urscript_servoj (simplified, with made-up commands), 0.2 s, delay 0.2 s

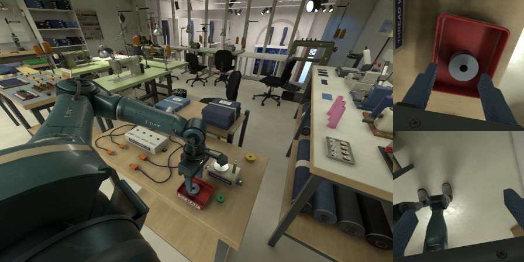R joints -26 120 24 118 -68 73 -142, 378 -332 181, 0 0 -100, 0 -100 0, 110. L joints 102 71 -118 127 -97 75 156, 340 288 55, -1 1 -100, -99 -16 1, 53. Torso joints 436. Base. Head 42 35. Camera 94 59 501, 61 55 -57, 67 -74 0
right: servoj([-0.4587, 2.0893, 0.4199, 2.0577, -1.1948, 1.2821, -2.4848])
right: rq_move(0)
left: servoj([1.7839, 1.2373, -2.0677, 2.2237, -1.6908, 1.3080, 2.7154])
left: rq_move(132)
set_torso([0.436])
set_base([0.000, 0.000, 0.0000])
set_head([0.7326, 0.6112])

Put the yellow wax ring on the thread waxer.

right: servoj([-0.4581, 2.0893, 0.4201, 2.0573, -1.1942, 1.2829, -2.4853])
left: servoj([1.8445, 1.1440, -1.9824, 1.9478, -1.5204, 1.3958, 2.5063])
